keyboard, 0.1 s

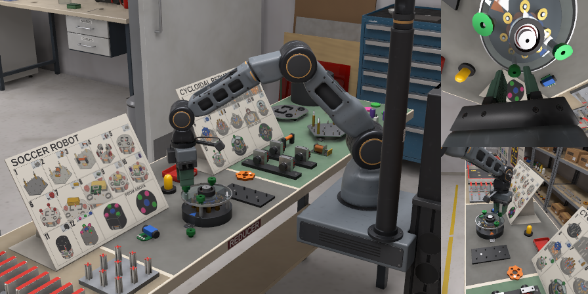R -111 788 1734, 1 100 0, 24 0 -97, 33. Base. Camera 899, -1 37 93, 100 2 0

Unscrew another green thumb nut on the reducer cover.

> f5
